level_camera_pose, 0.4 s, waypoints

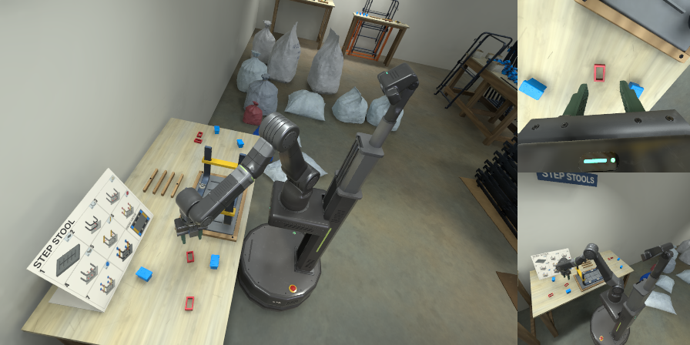R -113 921 563, 1 100 1, 92 -1 40, 50. Base. Camera 1047, 11 68 72, 99 -16 0
R472730391501600501592499540050 B500500500

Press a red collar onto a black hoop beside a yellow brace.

R471742388500600500596500528050
